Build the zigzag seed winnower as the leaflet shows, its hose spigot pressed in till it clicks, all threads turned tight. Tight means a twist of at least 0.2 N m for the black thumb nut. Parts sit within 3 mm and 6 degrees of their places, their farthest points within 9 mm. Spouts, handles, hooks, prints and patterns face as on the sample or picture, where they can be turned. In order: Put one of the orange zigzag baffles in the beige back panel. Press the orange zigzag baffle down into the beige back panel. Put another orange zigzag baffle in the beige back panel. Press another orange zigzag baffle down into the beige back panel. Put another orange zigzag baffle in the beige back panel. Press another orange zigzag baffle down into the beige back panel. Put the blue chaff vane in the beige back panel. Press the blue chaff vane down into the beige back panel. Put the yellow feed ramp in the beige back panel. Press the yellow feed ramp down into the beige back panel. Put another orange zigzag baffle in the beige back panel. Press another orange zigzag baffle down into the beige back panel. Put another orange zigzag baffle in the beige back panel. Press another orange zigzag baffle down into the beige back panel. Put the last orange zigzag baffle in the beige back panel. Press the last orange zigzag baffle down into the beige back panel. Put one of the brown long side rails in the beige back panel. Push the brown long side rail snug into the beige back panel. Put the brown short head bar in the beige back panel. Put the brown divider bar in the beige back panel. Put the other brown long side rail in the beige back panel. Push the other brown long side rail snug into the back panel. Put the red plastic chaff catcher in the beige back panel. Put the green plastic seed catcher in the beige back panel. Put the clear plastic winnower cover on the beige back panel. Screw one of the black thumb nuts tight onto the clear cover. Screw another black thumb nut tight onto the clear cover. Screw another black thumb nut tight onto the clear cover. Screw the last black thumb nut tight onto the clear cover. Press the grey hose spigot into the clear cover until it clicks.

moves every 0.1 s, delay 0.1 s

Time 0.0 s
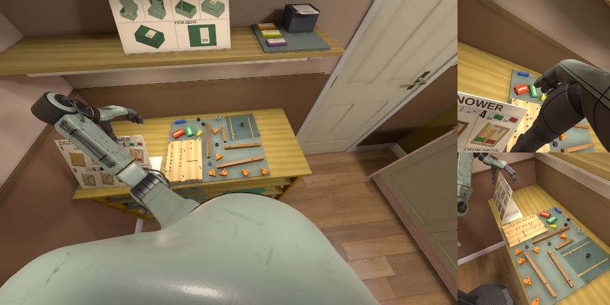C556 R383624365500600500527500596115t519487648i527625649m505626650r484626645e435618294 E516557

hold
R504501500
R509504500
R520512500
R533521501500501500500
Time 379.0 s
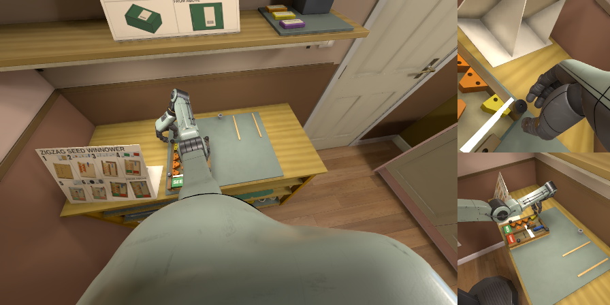C556 R412670390500600500408500461029t519532648i531580650m508580650r487548580e466614326 E480557

R512501473500497500500i500501500
R516501477499497500500t505502500
R519501490499496500500t505505500
R515500504499495500500t502502500
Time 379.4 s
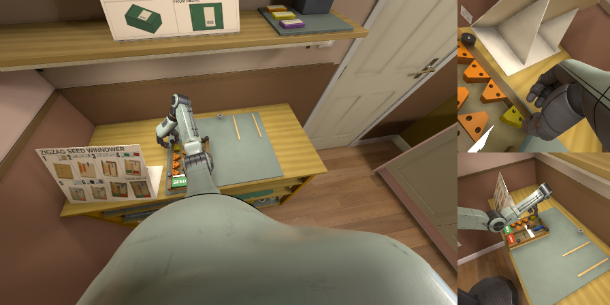C556 R419671382500600501410500456030t520531649i531581650m508581650r487548580e470624319 E480557

R499500514499495500500
R486500517499496499500t499499500
R487499512500498499500m500499500
hold
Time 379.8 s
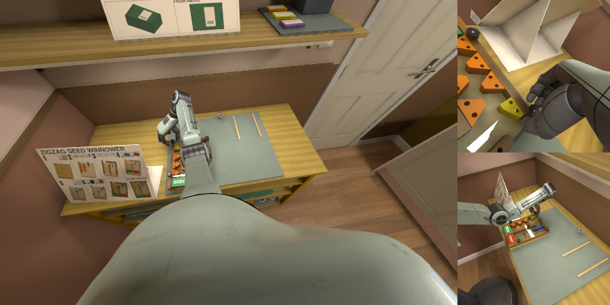C556 R416671387501600499413500451030t520532649i531581650m508581650r487548580e467614326 E480557

hold
hold
hold
hold
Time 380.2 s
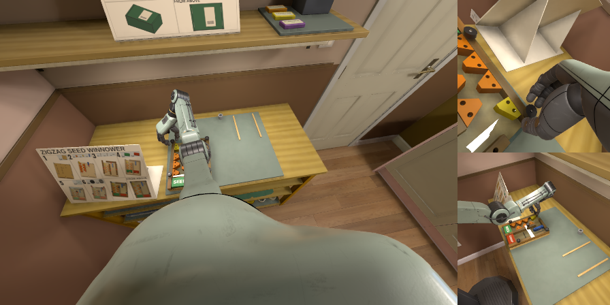C556 R416671388500600500413500451030t519531649i531581650m508581650r487548580e467614326 E480557

R499501507
R498500513
R498499516
R499499515
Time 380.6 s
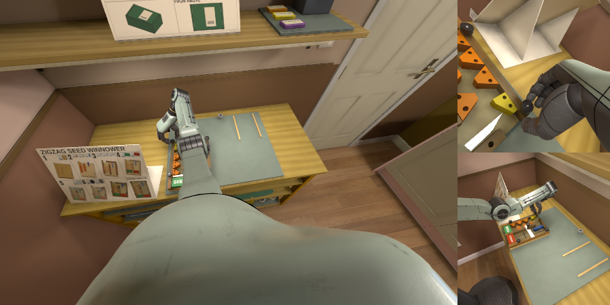C556 R415671392501600500413500451031t519531649i531582650m508581650r487548580e466605331 E480557

R494499505
R487499493i500497500
R490500484i500499500
R501500482
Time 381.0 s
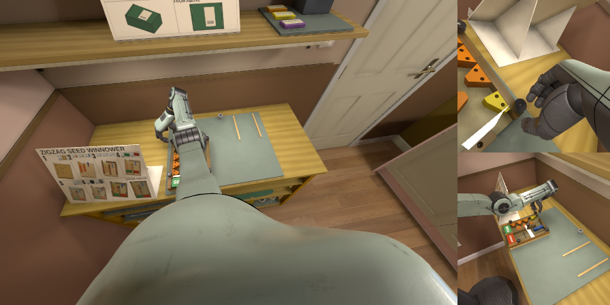C556 R412670391501600500413500451030t519531649i531580650m508581650r487548580e464606329 E480557

R509501481
R512501480
R512501480t504504500
R515500488t504505499
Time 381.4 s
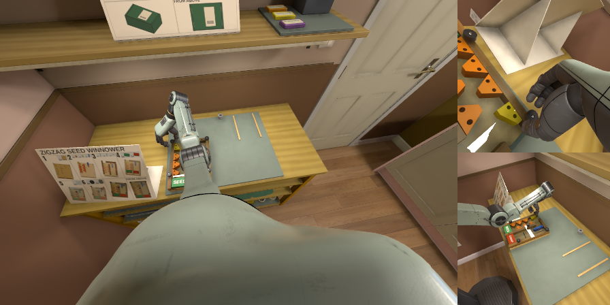C556 R416671383500600500413500451032t518530649i531580650m508581650r487548580e467620321 E480557

R519500501
R511500514t500501500
R497501521t499499500
R489500522
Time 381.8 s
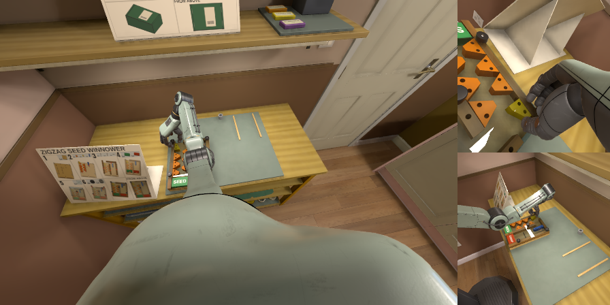C556 R419671386500600499413500450032t520532649i531580650m509586651r487548580e468617325 E480557

R490500519m499494498
R492500516m500494498
R493499515m500498499
R492499510i499494499
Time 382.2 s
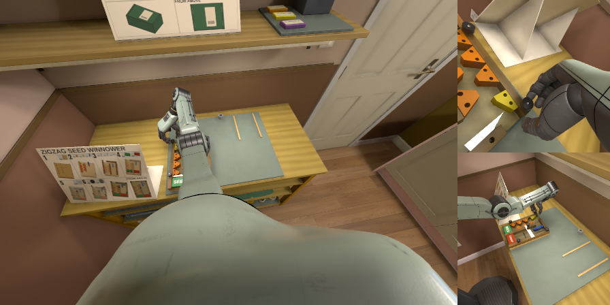C556 R416671393500600499413500451032t519532648i531585651m508580649r487548580e466603332 E480557

R487500498m500501501
R487500488i499495499
R497500482i500499500
R507500481i500501500
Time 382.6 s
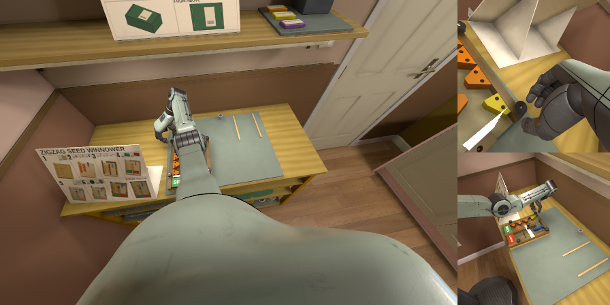C556 R412670389501600500413501451029t519532648i530579650m508581650r487548580e465609328 E480557

R511501481
R511501480t504502500
R513501485t505504500i500501500
R518501496t503504500
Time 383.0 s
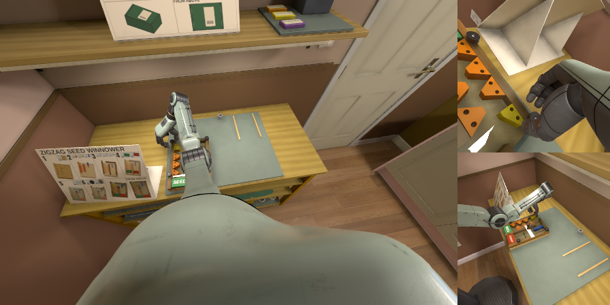C556 R417671382500600500413501451031t519531649i531580650m508581650r487548580e468622320 E480557

R515500509t500501500
R502500518
R491500522
R489500520
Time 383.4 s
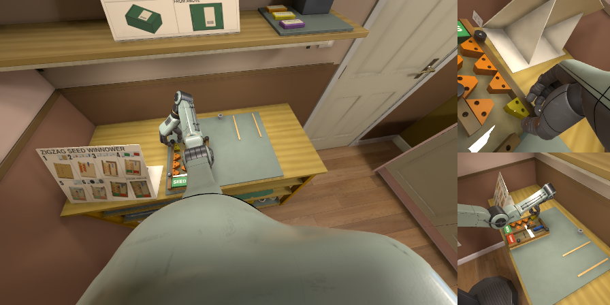C556 R419671388500600499413500451032t520532649i531581650m509586651r487548580e468614326 E480557

R492500516m499494498
R493500515
R493499514i499495499m500499499
R489499504i499494499m500501500
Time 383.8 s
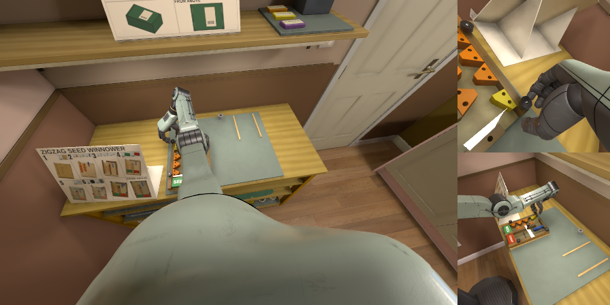C556 R415671394500600499413500451031t520532649i531584650m508580649r487548580e465601333 E480557

R485500491i499494499
R492501483i500498500
R504500482i500501500
R510500481
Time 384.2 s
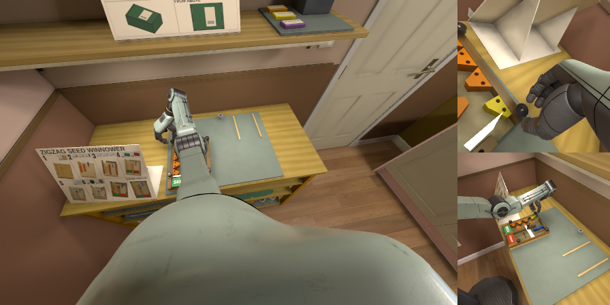C556 R413671389501600500413501451030t517530649i531579650m508581649r487548580e465612327 E480557

R512501481
R512501481t504504500
R515500491t504504499
R518500504t501501500
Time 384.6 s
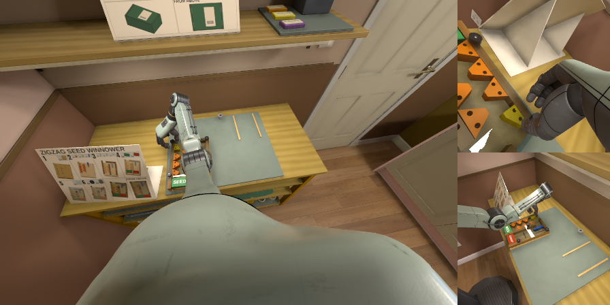C556 R418671382500600500413501451030t520532649i531581650m508581649r487548580e469622320 E480557

R508500515
R495501521
R489500522t499500500
R490500518m499494499
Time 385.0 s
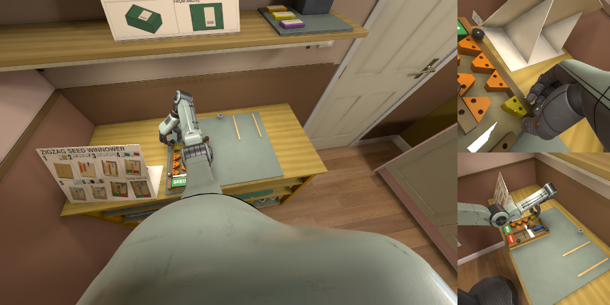C556 R418671389500600499413500450032t520532649i531582650m508585650r487548580e468612327 E480557

R492500516i500499500m500494499
R494500516i499496500m500498500
R491499508m500501500
R485499495i499493499m500501500
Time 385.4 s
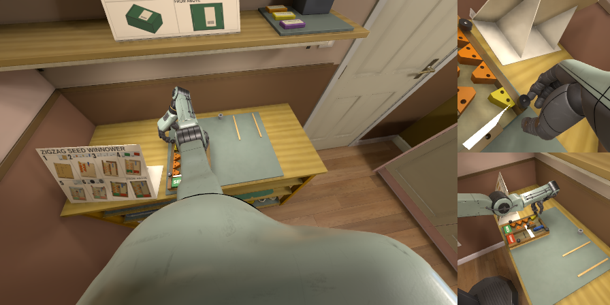C556 R415671394500600499413500451030t519532649i531583650m508580650r487548580e465600333 E480557

R488500486m500501500
R499500483i500500499
R508500482i500502500
R511501482
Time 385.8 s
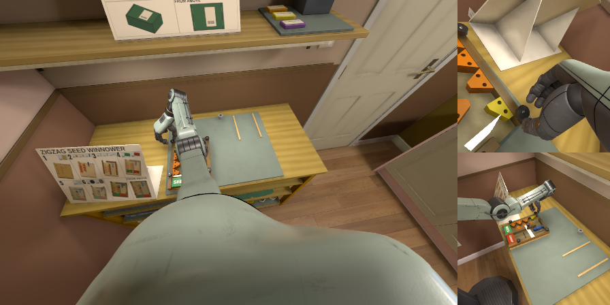C556 R413670388500600501413501451032t516529649i530580649m508581650r487548580e466613326 E480557

R511502481t504503500
R511501485
R516500496
R516500508
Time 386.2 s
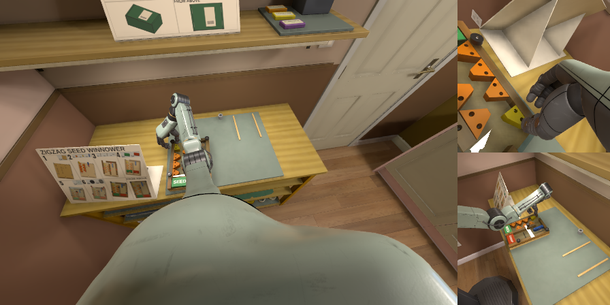C556 R419671382500600500413501451030t520532649i530581650m508581650r487548580e470622321 E480557

R504500518
R492500522t499500500
R489500521
R491500517m499494499
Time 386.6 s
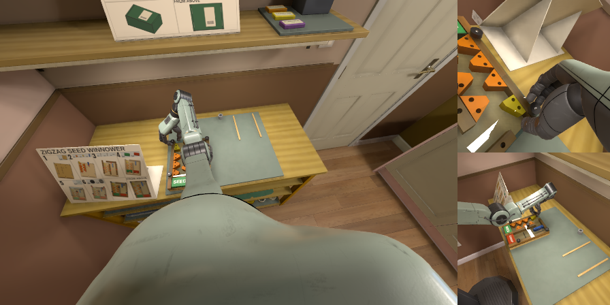C556 R418671390500600499413500451032t519532649i531583650m508583650r487548580e468611328 E480557

R493499515m500496499
R493499514i499495500m500499500
R489499505i499493499
R485500492i499494499m500501500
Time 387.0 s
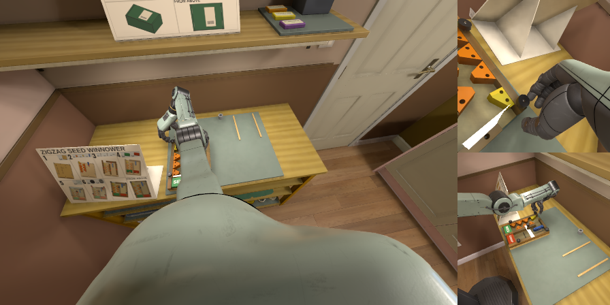C556 R414671394501600499413500451030t519532649i531581650m508580650r487548580e464600333 E480557

R490501485i500499500
R502500483i500501500
R509500482
R512501482t502500500
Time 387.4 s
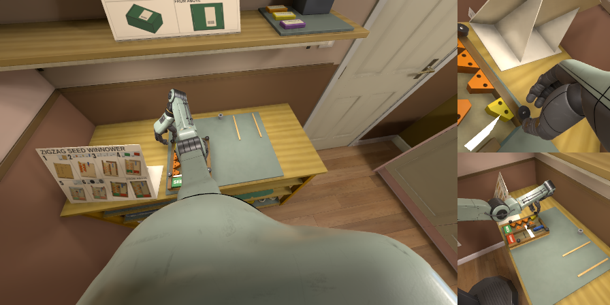C556 R413671387500600501413501451031t513530649i530580650m508581650r487548580e466614325 E480557

R512501480t507502500i500501500
R514500486t508504500
R519500499
R513500512t500501500
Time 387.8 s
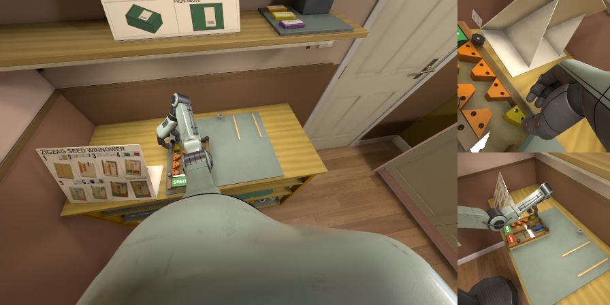C556 R420671383500600501413501451030t521532649i530581650m508581650r487548580e470622321 E480557

R499501520t499500500
R489500522
R488499521m499495499
R492500516m499494499
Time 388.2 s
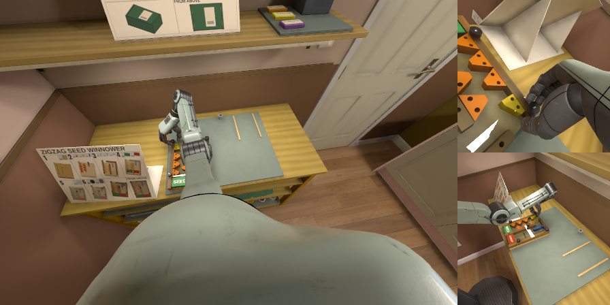C556 R418671390501600499413500450032t520532649i531583650m508582650r487548580e468610329 E480557

R493499516
R492499513i499494499m500499500
R488499501i499493499m500501500
R486500489
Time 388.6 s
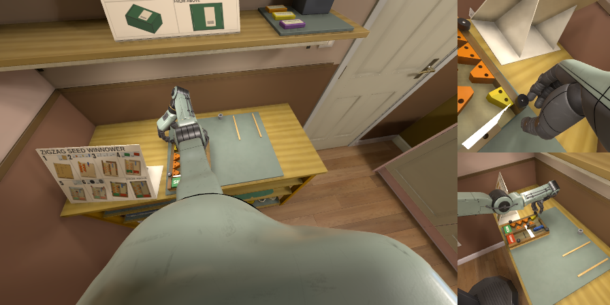C556 R414671393501600499413500451029t520532649i531580650m508580650r487548580e464600333 E480557

R494500483i500499500
R505500482i500501500
R510501482i500502500
R511501481
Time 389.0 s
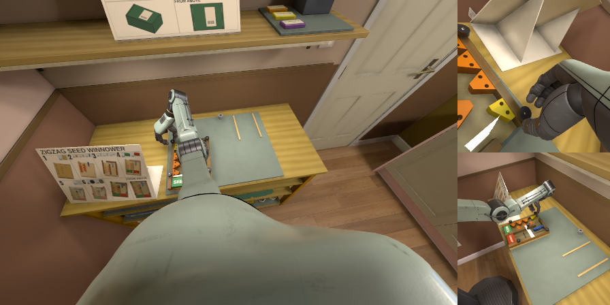C556 R414671387500600501413501451033t515528649i530580650m508581650r487548580e466615324 E480557

R511501481
R515500491t503504499
R518500503
R505500513t500501500
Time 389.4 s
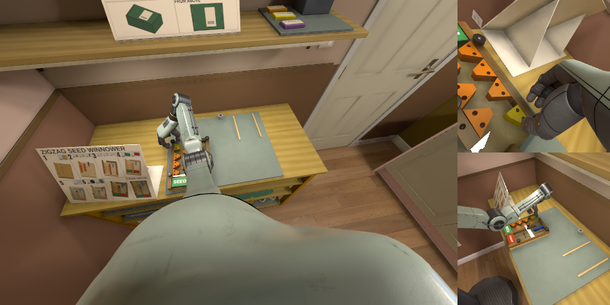C556 R421671383500600500413501451029t520532648i530581650m508581650r487548580e470622321 E480557

R487501518t499499500
R484500513
hold
R499500500
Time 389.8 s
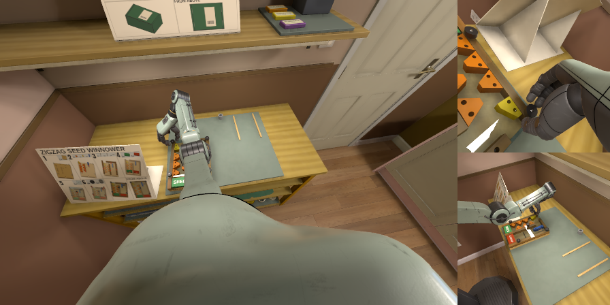C556 R416671387501600499413500451030t520532648i530581650m508581650r487548580e467614326 E480557

hold
R501499501
R499500506
R497500512
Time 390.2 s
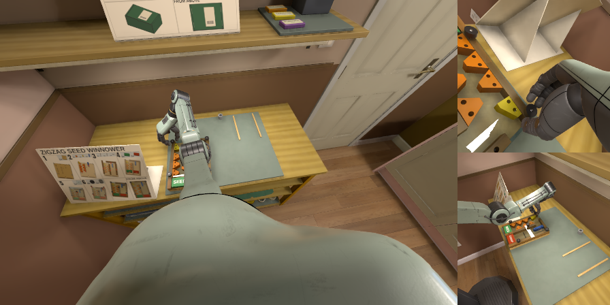C556 R416671389500600500413500451030t520531648i530581650m508581650r487548580e467612327 E480557

R497500515
R498500515
R495499508
R488499495i500498500
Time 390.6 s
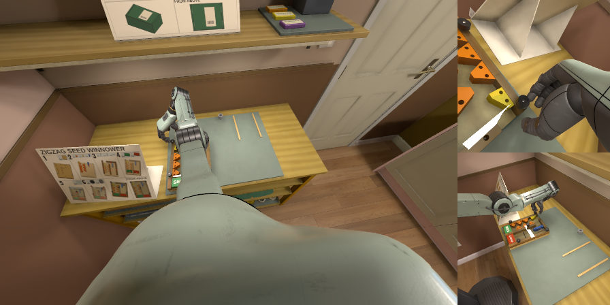C556 R414671394501600499413500451031t520531648i530582650m508581650r487548580e465600333 E480557

R488500486
R498500483
R508500482
R512501481
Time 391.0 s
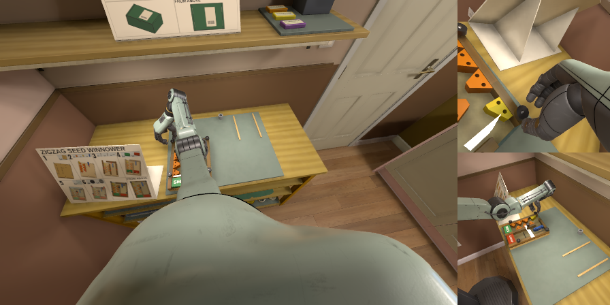C556 R413671388500600501413501451033t516529648i531581650m508581650r487548580e466613326 E480557

R511501480t504503500
R512501484t507505500
R517500496t504505500
R516500507t501501500
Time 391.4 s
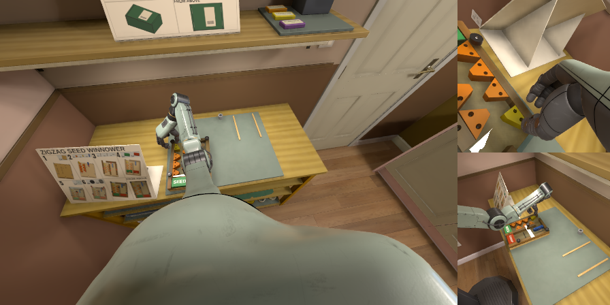C556 R419671382500600501413501451030t521532649i531581650m508581650r487548580e470622321 E480557

R504500517t499500500
R492500522t498499500
R489500521
R491500517m499494498
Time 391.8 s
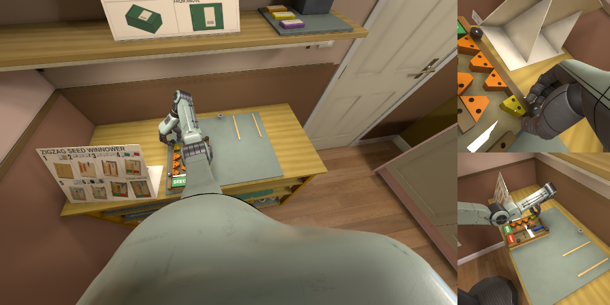C556 R418671390500600499413500451032t520532649i531582650m508583650r487548580e468611328 E480557

R493500515m500496499
R493499515i499495499m500499500
R489499504i499494499
R484499492i499494499
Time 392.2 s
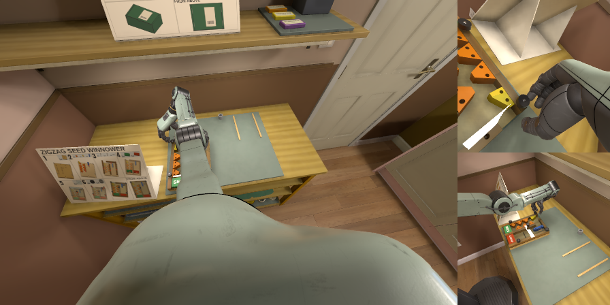C556 R414671394501600499413500451029t519532649i531581650m508580650r487548580e464600333 E480557

R490500484i500498500m500501500
R502500483i500501500
R510501482
R512501482
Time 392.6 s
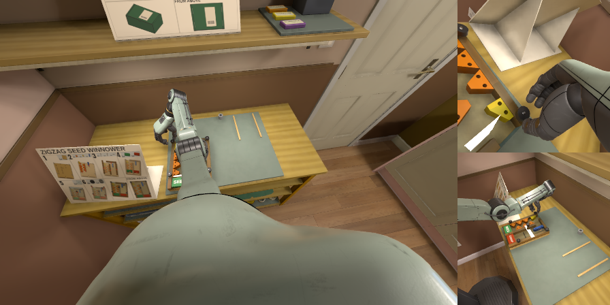C556 R413671387500600501413501451032t515529649i531580650m508581650r487548580e466614325 E480557

R511501480t506503500
R513501486t506505500
R518500499
R510500511t500501500
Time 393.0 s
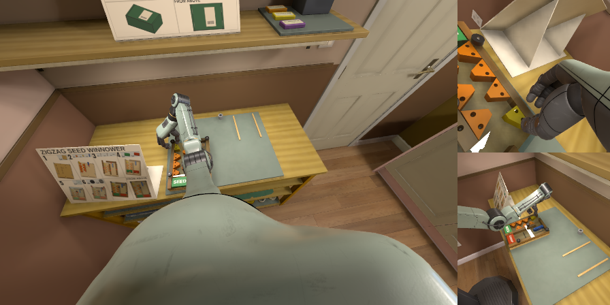C556 R420671383500600501413501451029t521532649i531580650m508581650r487548580e470622321 E480557

R491501518t499499500
R484500515
R490499507
hold
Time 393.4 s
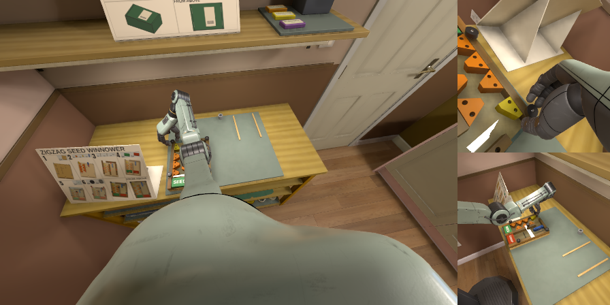C556 R416671387501600499413500451030t520531649i530580650m508581650r487548580e467614326 E480557

hold
hold
hold
hold
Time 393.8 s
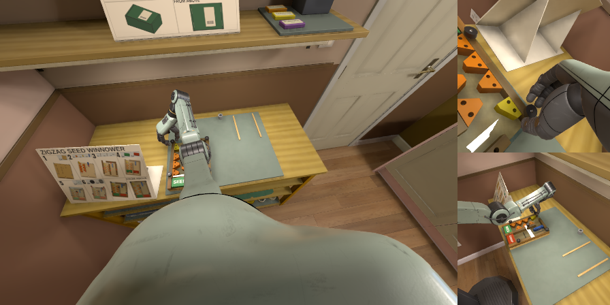C556 R416671387500600500413500451030t520531649i530580650m508581650r487548580e467614326 E480557

R499500501
hold
hold
hold
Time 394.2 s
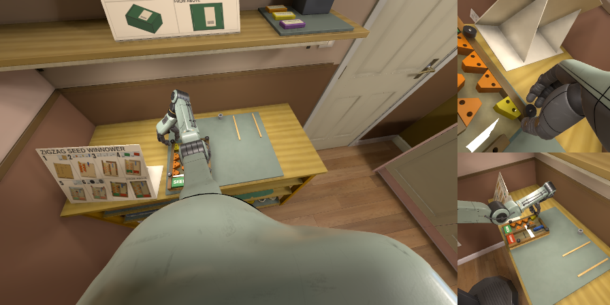C556 R416671388500600500413500451030t520531649i530580650m508581650r487548580e467614326 E480557

Rt499501500
Rt499505500i500497500m500496500
R500500500t500506500i500495500m500495500
Rt500505500m500495500
Rt500501500i500495500m500495500
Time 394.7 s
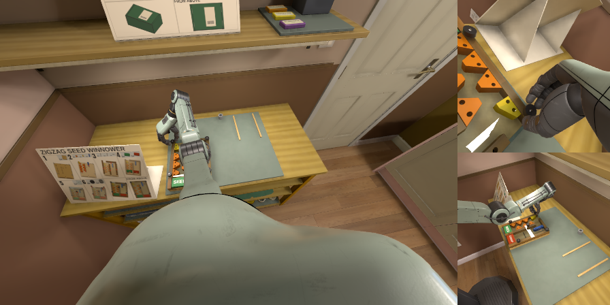C556 R416671388500600500413500451022t519535649i531576650m508577650r487548580e467614326 E480557

Ri500495500m500495500
Ri500495500m500495500
Rt500504499i500499500m500500499
Rt501517495i499495498m500495497r500500498
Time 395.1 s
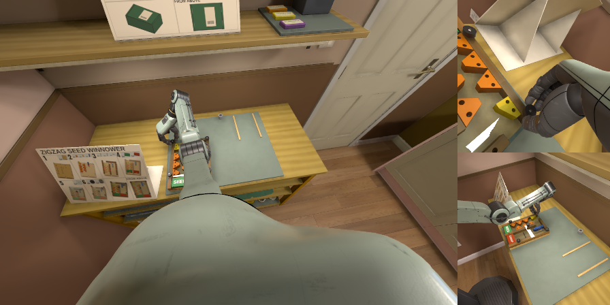C556 R416671388500600500413500451019t519535649i531573650m508573650r487548580e467614326 E480557

Rt503529491i498489496m499490495r500500496
Rt504534487i498485494m499486494
R499500499500507500500r500500496
R499500500500517500500i497483494m500486494r500500497
